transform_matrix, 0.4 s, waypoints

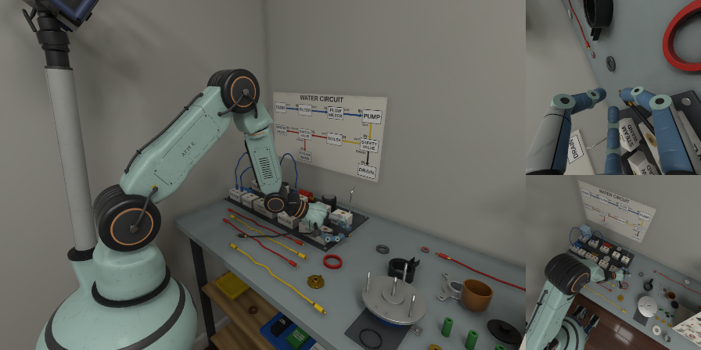R 541 -195 74, 63 -58 -51, 9 71 -70, 24, tips 0 -20 146, 17 10 146, -17 10 147. Base. Camera -154 -593 590, 62 69 -38, 73 -68 -5
matrix: -0.770 0.088 0.632 0.541 -0.394 0.713 -0.580 -0.195 -0.502 -0.695 -0.514 0.074; gripper: 0.024; thumb: 0.000 -0.020 0.146; index: 0.017 0.010 0.146; middle: -0.017 0.010 0.147
base: 0.000 0.000 0.000

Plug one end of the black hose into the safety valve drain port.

matrix: -0.646 0.080 0.759 0.544 -0.404 0.808 -0.429 -0.188 -0.648 -0.584 -0.489 0.055; gripper: 0.025; index: 0.016 0.010 0.146
